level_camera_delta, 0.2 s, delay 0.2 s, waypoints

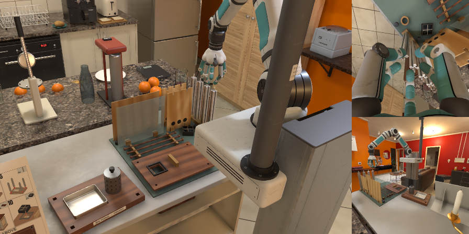R 192 622 1338, -1 100 0, -54 0 84, 38, tips 0 -27 146, 26 -8 146, 16 22 147, -16 22 146, -26 -8 146. Base. Camera 935, 2 53 85, 100 -5 0

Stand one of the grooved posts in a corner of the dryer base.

R522497522501500500499t500500500i500500500m500500500r500500500l500500500 B501500500
